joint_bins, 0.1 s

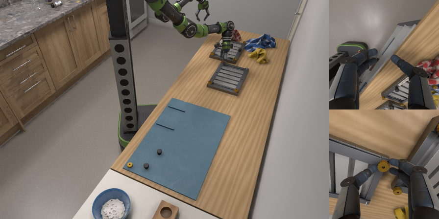R joints -25 37 47 -34 -104 -63, 616 -36 907, 0 1 -100, 9 100 1, 25, tips 0 -23 145, 12 20 145, -12 18 146. L joints 34 15 97 23 -79 146, 541 477 997, 0 -1 -100, 100 -4 0, 30, tips 0 24 145, 12 -23 146, -12 -23 147. Torso joints 737. Base. Camera 71 -1562 1904, 5 72 -69, 100 -7 0

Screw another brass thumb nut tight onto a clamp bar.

128 118 145 129 152 89 52 128 128 128 128 128 128 128 128 128 128 128 128 128 128 128 60 128 128 128 128 128 128 128 128 128 128 128 128 128
